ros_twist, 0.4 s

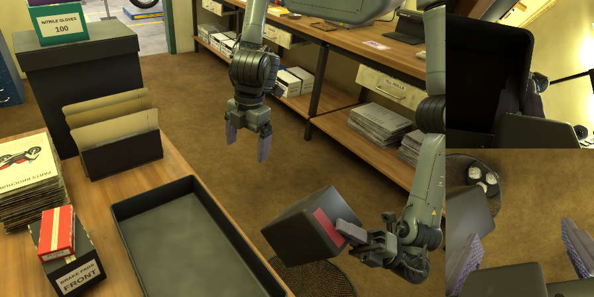R 459 64 816, 0 0 -100, 0 -100 0, 94. L 432 327 713, 52 -70 49, -1 56 83, 8. Base. Camera 938 471 1270, -56 -58 -59, -71 70 0

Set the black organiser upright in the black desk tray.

right_twist: {linear: {x: 0.000, y: 0.000, z: 0.000}, angular: {x: 0.00, y: 0.00, z: 0.00}}
right_gripper: {position: 0.094}
left_twist: {linear: {x: 0.003, y: -0.005, z: 0.012}, angular: {x: 0.10, y: -0.01, z: -0.04}}
left_gripper: {position: 0.000}
cmd_vel: {linear: {x: 0.000, y: 0.000}, angular: {z: 0.000}}
